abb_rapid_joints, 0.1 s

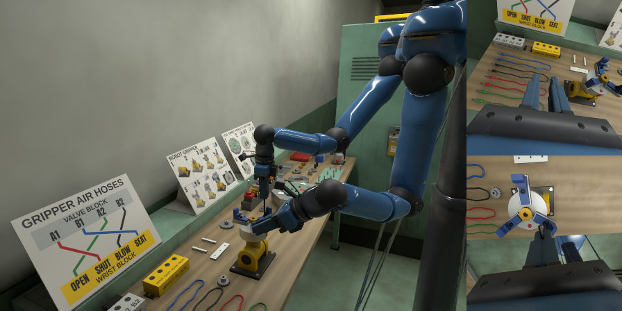R joints -38 39 68 0 -107 -137, 531 139 1071, 1 0 -100, -9 -100 0, 4. L joints 45 -2 116 43 -79 130, 493 419 1099, 81 -14 -57, -17 -98 0, 20. Torso joints 832. Base. Camera 347 1181 1542, 26 -92 -29, -96 -27 -3
T_ROB_R: MoveAbsJ [-38.2,39.2,67.7,-0.3,-106.6,-137.0], vmax, fine, tool0;
T_ROB_R: g_MoveTo 4.5;
T_ROB_L: MoveAbsJ [45.3,-1.8,115.8,43.4,-78.8,130.1], vmax, fine, tool0;
T_ROB_L: g_MoveTo 19.7;
Set_torso [832.0];
Set_base [0.0,0.0,0.0];

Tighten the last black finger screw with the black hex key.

T_ROB_R: MoveAbsJ [-38.2,39.1,67.0,-0.1,-105.8,-137.3], vmax, fine, tool0;
T_ROB_R: g_MoveTo 0.0;
Set_base [0.0,-0.1,0.0];
